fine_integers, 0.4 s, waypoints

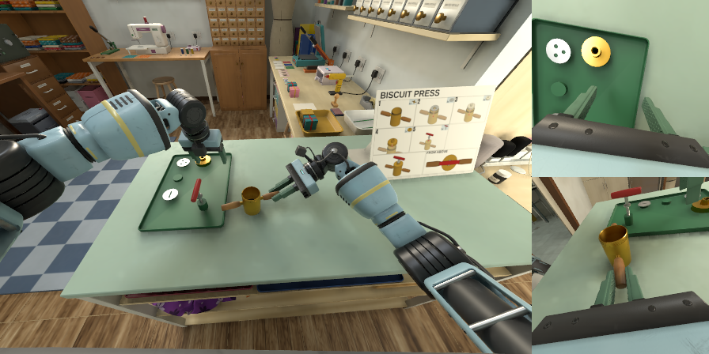R 554 -23 42, -28 83 -48, 95 32 0, 19. L 672 193 80, 24 -2 -97, -2 -100 1, 80. Base. Camera 209 1 471, 70 1 -71, 1 -100 0
55394,-2317,4189,-12619,-17599,-7497,1873,67223,19252,7982,31022,-232,3819,8005,0,0,0

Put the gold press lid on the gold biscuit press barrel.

55380,-2323,4144,-12626,-17604,-7482,671,73352,25645,6377,31027,1707,5199,8005,0,0,1
